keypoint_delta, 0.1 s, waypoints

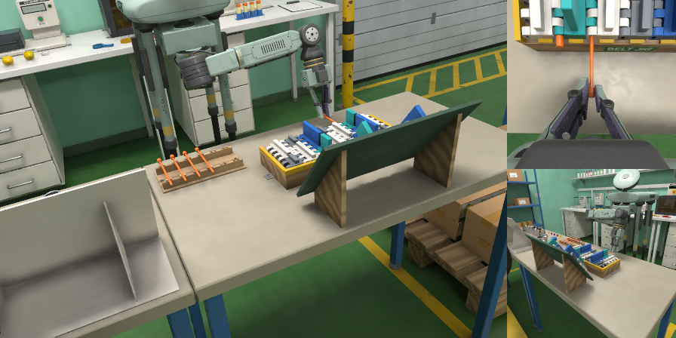R 170 560 1264, 14 94 -31, -92 0 -40, 11. Base. Camera 1462, -5 51 86, 99 10 0

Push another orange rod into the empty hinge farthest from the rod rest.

R510500471490500494510500502 B500500500
